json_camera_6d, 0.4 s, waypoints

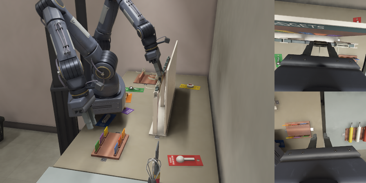R -174 123 957, 26 91 33, -21 39 -90, 24. L 119 -103 1316, 35 89 31, -21 40 -89, 49. Base. Camera 717, 0 -92 -40
{"right": {"position": [-0.174, 0.123, 0.957], "rotation": [0.945, -0.161, -0.285, -0.205, 0.389, -0.898], "gripper": 0.024}, "left": {"position": [0.119, -0.103, 1.316], "rotation": [0.913, -0.243, -0.327, -0.214, 0.397, -0.893], "gripper": 0.049}, "base": [0.000, 0.000, 0.000]}

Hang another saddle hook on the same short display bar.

{"right": {"position": [-0.174, 0.123, 0.958], "rotation": [0.945, -0.162, -0.285, -0.205, 0.387, -0.899], "gripper": 0.024}, "left": {"position": [0.119, -0.093, 1.320], "rotation": [0.914, -0.242, -0.326, -0.213, 0.397, -0.893], "gripper": 0.030}, "base": [0.000, 0.000, 0.000]}
